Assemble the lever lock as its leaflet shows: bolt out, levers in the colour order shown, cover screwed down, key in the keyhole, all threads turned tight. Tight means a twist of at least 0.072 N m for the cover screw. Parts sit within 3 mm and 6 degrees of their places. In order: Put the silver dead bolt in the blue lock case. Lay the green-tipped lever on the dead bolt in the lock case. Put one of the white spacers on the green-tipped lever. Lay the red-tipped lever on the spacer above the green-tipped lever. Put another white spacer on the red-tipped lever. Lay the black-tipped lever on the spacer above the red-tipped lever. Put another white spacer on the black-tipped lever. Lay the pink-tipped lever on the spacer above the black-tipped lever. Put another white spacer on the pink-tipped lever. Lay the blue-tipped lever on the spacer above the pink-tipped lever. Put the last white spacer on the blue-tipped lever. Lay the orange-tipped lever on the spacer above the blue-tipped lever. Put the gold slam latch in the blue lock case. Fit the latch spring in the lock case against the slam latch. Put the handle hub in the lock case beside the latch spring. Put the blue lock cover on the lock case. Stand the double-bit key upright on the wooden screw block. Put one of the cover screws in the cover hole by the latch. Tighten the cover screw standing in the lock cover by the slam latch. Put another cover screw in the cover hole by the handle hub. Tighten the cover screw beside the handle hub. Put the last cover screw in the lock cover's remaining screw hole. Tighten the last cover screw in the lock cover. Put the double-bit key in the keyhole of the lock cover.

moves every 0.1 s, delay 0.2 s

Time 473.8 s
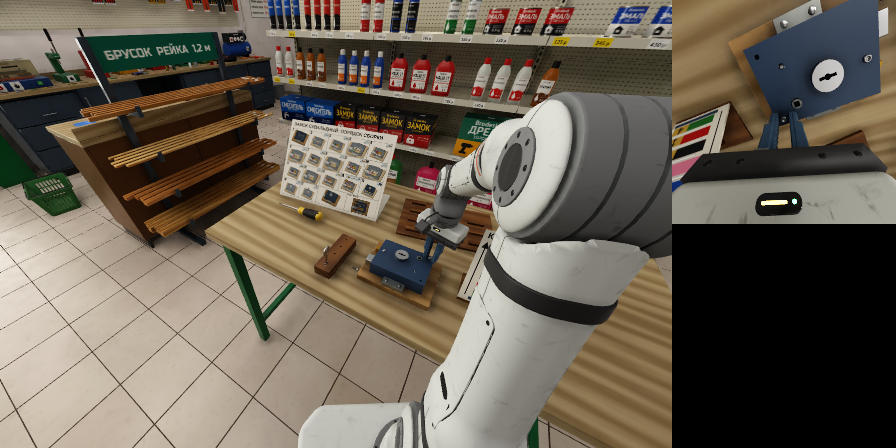C540 R564629360500600499424501566015e543523283

R500499500500523500500
R500500500500546500500
R500500500501557500500
R500500500501559500500
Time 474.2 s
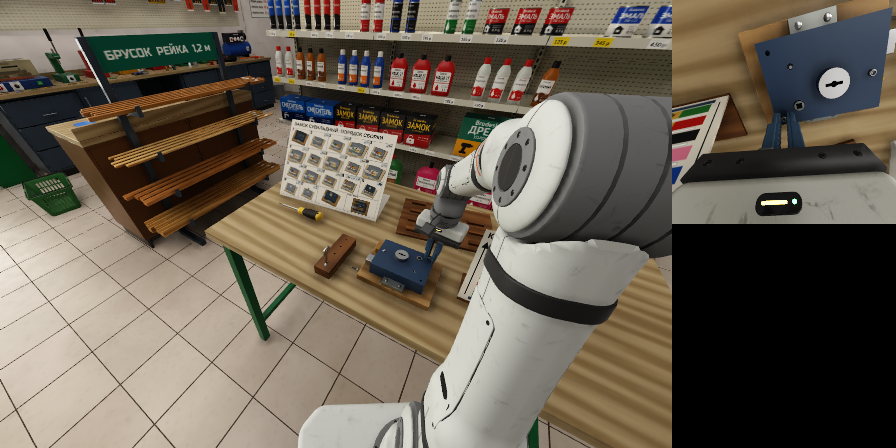C540 R564629360500600499428501569008e543523283

R500500500500560500500
R500500500500560500500
R500500500500560500500
R500500500500560500500
